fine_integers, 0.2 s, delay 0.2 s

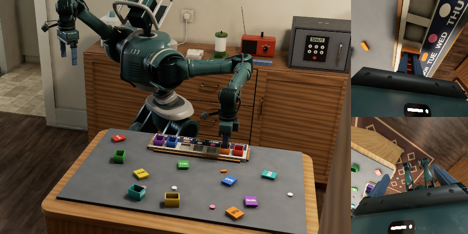R 415 31 296, 0 0 -100, 0 -100 0, 110. L 34 615 50, -1 1 -100, -71 -71 0, 11. Base. Camera 1060 1808 905, -50 -75 -43, -84 54 3
41531,3111,29590,-31413,5,-1,11000,3412,61532,5005,-28981,12028,174,1108,0,0,0

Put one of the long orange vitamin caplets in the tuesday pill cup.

41534,3107,29590,-31413,7,-1,11000,3446,61559,3751,-28977,12021,170,853,-23,12,4
